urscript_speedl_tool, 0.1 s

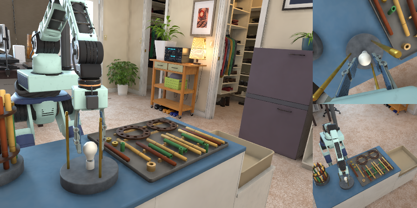R -184 313 647, 1 100 0, 90 -1 43, 53. Base. Camera 1131, 2 25 97, 100 -7 0

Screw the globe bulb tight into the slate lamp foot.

speedl(in_tool([-0.005, 0.003, -0.002, -0.04, 0.02, -2.09]), a=5)
rq_move(157)
set_base([0.000, 0.000, 0.00])
